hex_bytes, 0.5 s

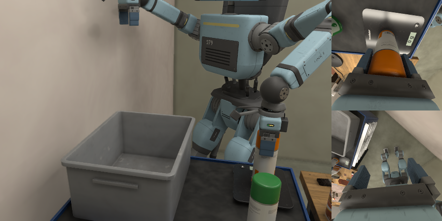R -153 55 1238, 0 100 0, -50 0 87, 94. L 303 386 769, 0 100 0, 30 0 95, 65. Camera 546, 0 34 94, 100 -1 0

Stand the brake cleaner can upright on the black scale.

7FD7F58008008007FF0007EB80E89580A80E814000
